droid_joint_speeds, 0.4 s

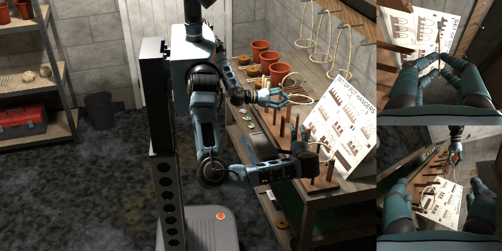R joints -7 52 -1 103 118 -78 -74, 391 -216 1010, 4 92 -39, 20 37 91, 112, tips 19 -66 131, 19 66 131, -19 66 131, -19 -66 131. L joints 21 54 -82 119 -60 -72 -60, 451 175 959, 99 -1 -12, 12 20 97, 0, tips 18 9 131, 19 -8 131, -19 -7 130, -19 8 130. Torso joints 795. Base. Camera 50 -1322 1931, -3 81 -59, 100 -1 -7

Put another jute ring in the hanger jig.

[0.00, 0.00, 0.00, 0.00, 0.00, 0.00, 0.00, 0.00, 0.000, 0.000, 0.000, 0.000, 0.000, 0.000, 0.000, 0.000, 0.000, 0.000, 0.000, 0.000, -0.02, -0.35, -0.25, -0.45, -0.49, -0.01, -0.10, 1.00, 0.000, 0.000, 0.000, 0.000, 0.003, -0.003, 0.000, -0.003, 0.000, 0.000, 0.000, 0.000, -0.001, 0.000, 0.000, 0.000]
